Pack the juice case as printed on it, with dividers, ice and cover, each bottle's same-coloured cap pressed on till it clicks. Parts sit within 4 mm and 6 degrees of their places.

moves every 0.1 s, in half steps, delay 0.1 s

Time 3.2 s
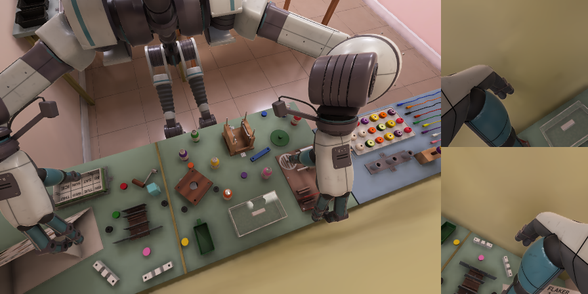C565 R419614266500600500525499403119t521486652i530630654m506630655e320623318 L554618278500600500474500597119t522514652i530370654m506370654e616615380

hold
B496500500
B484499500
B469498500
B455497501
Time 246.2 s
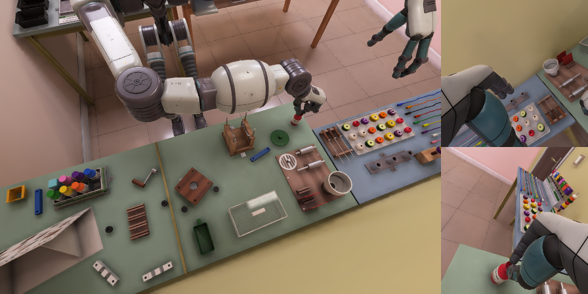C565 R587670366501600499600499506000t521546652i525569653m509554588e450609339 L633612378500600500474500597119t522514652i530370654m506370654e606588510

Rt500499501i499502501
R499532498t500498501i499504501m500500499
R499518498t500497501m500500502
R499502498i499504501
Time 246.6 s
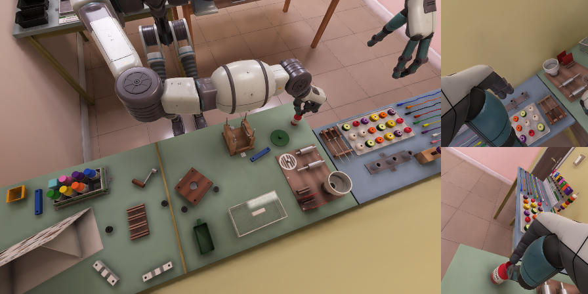C565 R587670366501600499600499506000t521546652i525570653m509554585e450609339 L633612378500600500474500597119t522514652i530370654m506370654e606588510

R500498500t500494501i499506501m500500503
R500494500t500489501i498511501m500500503
R498492501t500487501i498512501m499501504
R499492498m500500503
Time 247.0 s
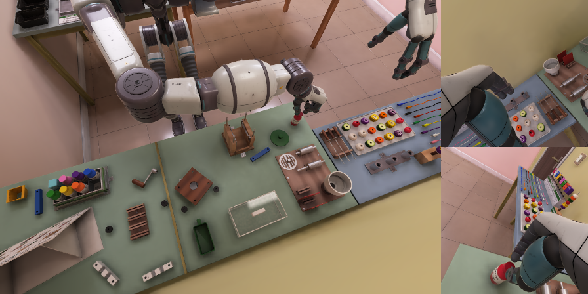C565 R587669366500600499600500506007t521539653i523578654m509554589e450609338 L634612378500600500474500597119t522514652i530370654m506370654e606589510

R500494500m500500503
R500494500i500502500m500500502
Rm500500502
hold
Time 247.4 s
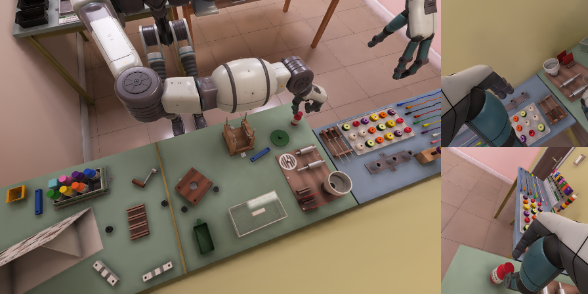C565 R587668366500600499600500506018t521531653i523585655m509555592e450608338 L634612378500600500474500597119t522514652i530370654m506370654e606588510

hold
hold
R500520500
R498536501t500503500i500498500
R498532501t500506500i500494500e497512500
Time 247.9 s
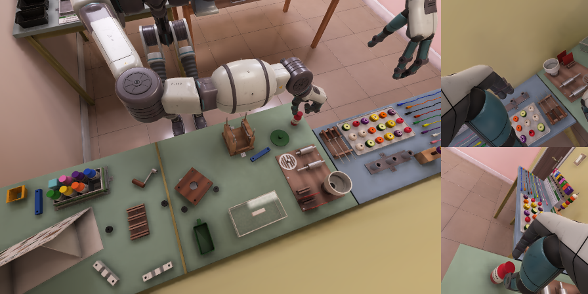C565 R587670366500600499600500506018t521531653i523585655m509554593e450609338 L634612378500600500474500597119t522514652i530370654m506370654e606588510

R500514500t500506500
Rt500505500i501494500
Rt500505500i501494500
Rt500501499i500498499
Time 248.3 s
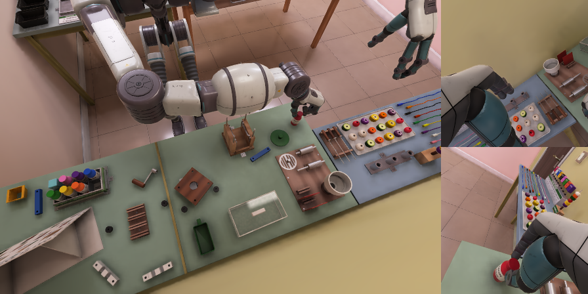C565 R587673366500600499600500506010t521537654i523579655m509554593e450611338 L634612378500600500474500597119t522514652i530370654m506370654e606589510

Rt501505498i501495498m500500498
Rt501510497i501491497m500499496
R500496500t501512497i502489497
R500470500m500500496
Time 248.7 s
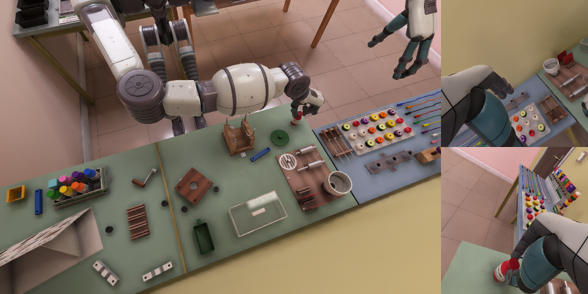C565 R587673366500600499600500506008t522538653i523578655m509554590e450611338 L634612378500600500474500597119t522514652i530370654m506370654e606589510

R499438498m500500496
R494410499m500500496e492448493
R490394497m500500496e490438493
R484388495500502500500e487438492
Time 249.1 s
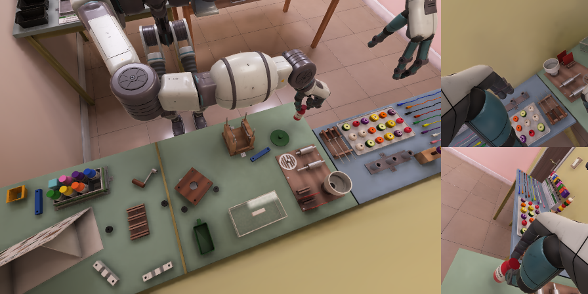C565 R586659366500600499600500506007t521538653i524578655m509554586e450605338 L634612378500600500474500597119t522514652i530370654m506370654e606589510

R477390492m500500496e481438491
R466396488500502500500e470418490
R455400483500502500500m500500496e456408487
R439412478501504502500e440428482
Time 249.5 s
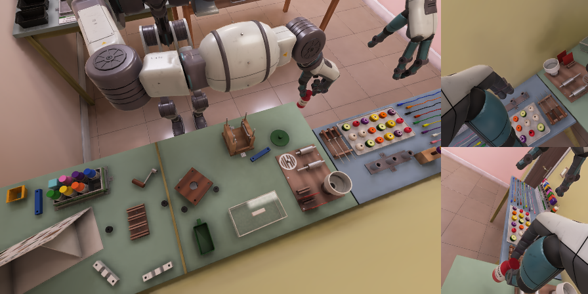C565 R580635364501600499600499504007t521538653i524578655m509554581e445590336 L634612378500600500474500597119t522514652i530370654m506370654e606588510

R424428474501506502500e426450477
R409448467501508502500t502511497m500502499
R398470463501508502500
R394488461501508502500e396494472
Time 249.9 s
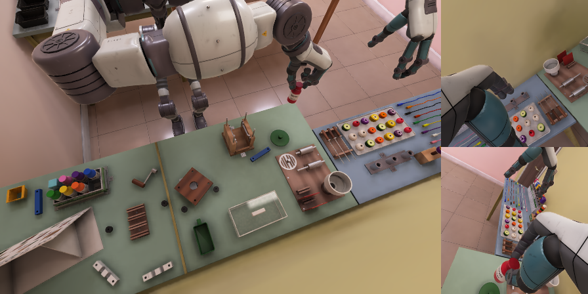C565 R563621358501600499600499500008t521538653i524578655m509555579e429577331 L634612378500600500474500597119t522514652i530370654m506370654e606589510

R393498462501508502500e393496476
R393500462501508502500e395516478 Le500502500
R393502462501508502500
R393502462501508502500
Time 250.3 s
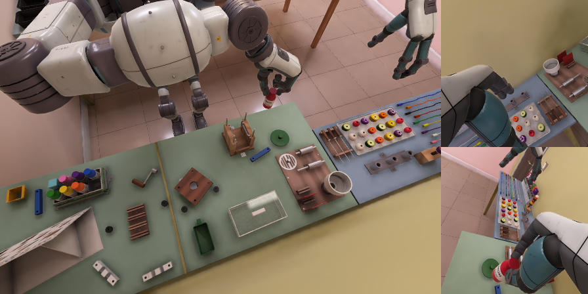C565 R541620350501600499600499494008t522538653i524578655m509556579e407578325 L634612378500600500474500597119t522514652i530370654m506370654e606589510

R393502462501508502500
R393504462501508502500e390508502
R393502459500508503500e392504508
R393500462500508503500e391504513
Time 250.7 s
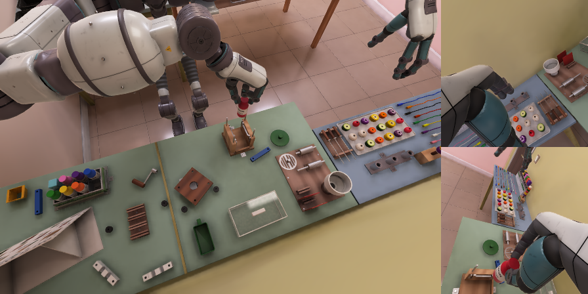C565 R518620342501600499599499488008t522538653i524578655m509556579e383581324 L634612378500600500474500597119t522514652i530370654m506370654e606589510

R393502462501508502500e391512518
R393500462501508502500e391512523
R393502462501508502500e394516528
R394498461501508502500e400512533
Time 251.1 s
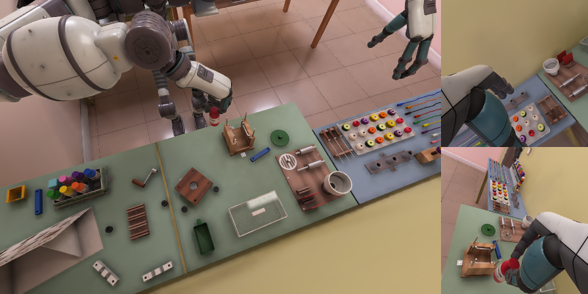C565 R495621334501600499598499482008t522538653i524578655m509556579e359584328 L634612378500600500474500597119t522514652i530370654m506370654e606589510

R394502464501506502500e400512539
R394502464501506502500e403510544
R394502461501508502500
R396500462501508502500
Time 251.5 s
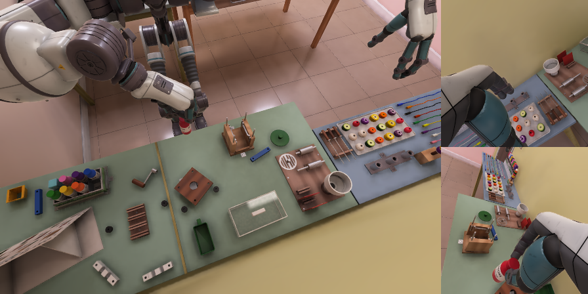C565 R472621326501600499597499477008t522538653i524578655m509556579e337586336 L634612378500600500474500597119t522514652i530370654m506370654e606588510

R394500464500508503500
R393498462500508503500e418508557
R396500462501508502500e420508561
R396498462500508500500e424512563
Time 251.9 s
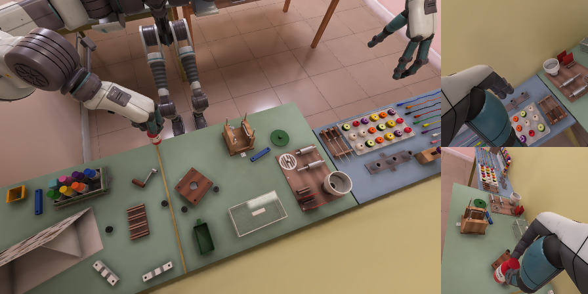C565 R449621318500600499596500471008t522538653i524578655m509556579e318590348 L634612378500600500474500597119t522514652i530370654m506370654e606588510

R396500462501508502500e432510562 Le500500500
R394500464501508502500e439510562
R394496461498508501500e442510563
R394502464500508503500e449512559 Le500500500
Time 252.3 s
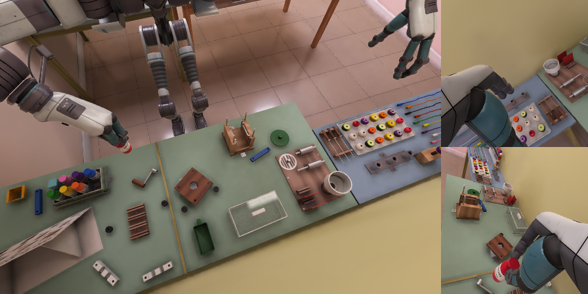C565 R426621310500600499594499465008t522538653i524578655m509556579e302592361 L634612378500600500474500597119t522514652i530370654m506370654e606588510

R396502462501508502500e454506559
R397510464501508502500
R398526466501508502500
R409544467500508500500
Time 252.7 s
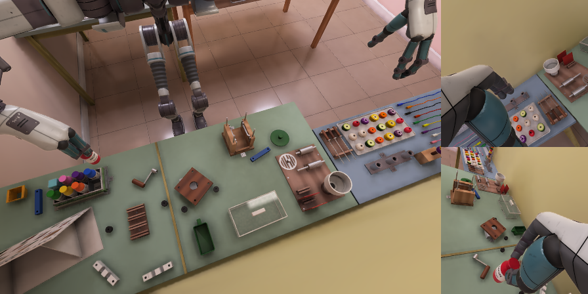C565 R403623303500600500592500460008t522538653i524578655m509556579e292595375 L634612378500600500474500597119t522514652i530370654m506370654e606588510

R419564470498506501500
R436584477498504501500
R453596483498504501500
R467604489
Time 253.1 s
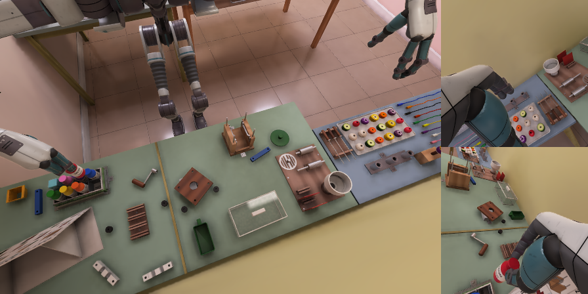C565 R387638297500600499590500456008t522538653i524578655m509556579e286599385 L634612378500600500474500597119t522514652i530370654m506370654e606588510

R480606493501502502500
R489592495
R496570498
R498538501
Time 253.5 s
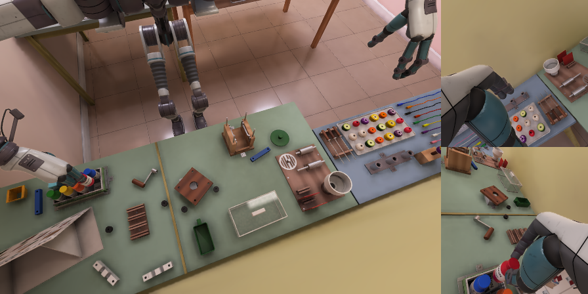C565 R383659296499600500589501455008t522538653i524578655m509556579e284602388 L634612378500600500474500597119t522514652i530370654m506370654e606588510

hold
R500498500
hold
hold
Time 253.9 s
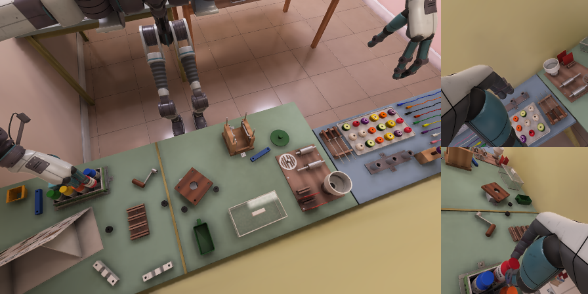C565 R383662296499600500589501455008t522538653i524578655m509556579e284603388 L634612378500600500474500597119t522514652i530370654m506370654e606588510

hold
R498514501498500497500
R497530502
R497542502
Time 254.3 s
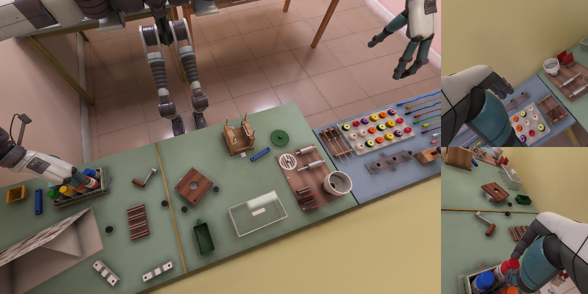C565 R383664296500600499589499455008t522538653i524578655m509556579e284603389 L634612378500600500474500597119t522514652i530370654m506370654e606588510

R500540500499500498500e498502501
R502530499e502498496
R500516500
hold
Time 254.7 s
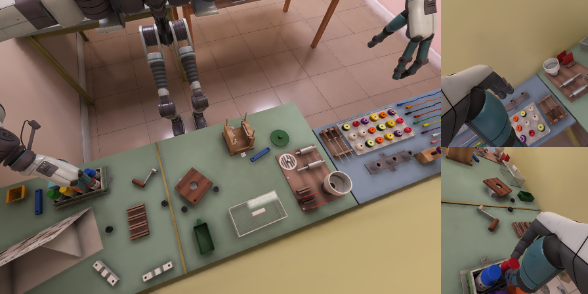C565 R383671296501600498589498455008t522538653i524578655m509556579e283604389 L634612378500600500474500597119t522514652i530370654m506370654e606588510

R498502501
hold
hold
Rt502508498i501492498
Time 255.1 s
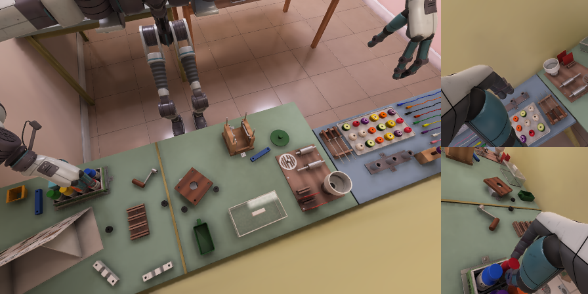C565 R382672296501600498589498455008t522538653i524578655m509556579e283604389 L634612378500600500474500597119t522514652i530370654m506370654e606588510

Rt500503499i500497499
R500498500t500499500i500501500
hold
Rt500499500i500501500
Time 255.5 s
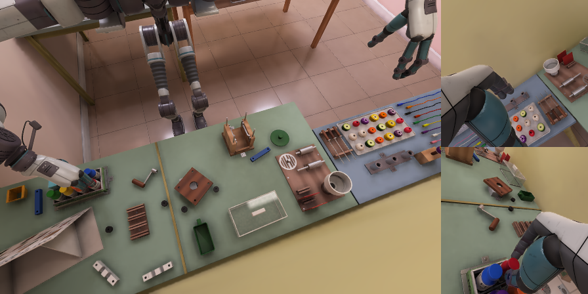C565 R382672296501600498589498455010t522537653i524579655m509556579e283604389 L634612378500600500474500597119t522514652i530370654m506370654e606588510

Rt500499500
Rt500497500i500503500
Rt500497500
Rt500498500i500502500
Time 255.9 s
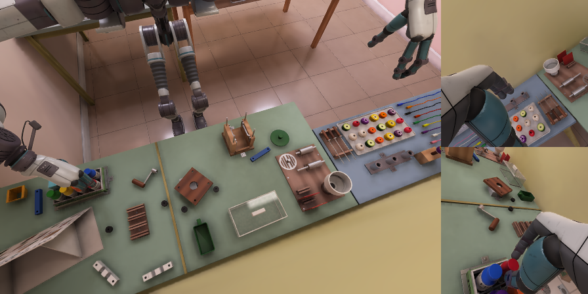C565 R382672296501600498589498455013t522535653i524581655m509556579e283604389 L634612378500600500474500597119t522514652i530370654m506370654e606588510

Rm500499503
R500496500t500499500m500499507
R500470500i499501500m500500507
R500442500m500500507
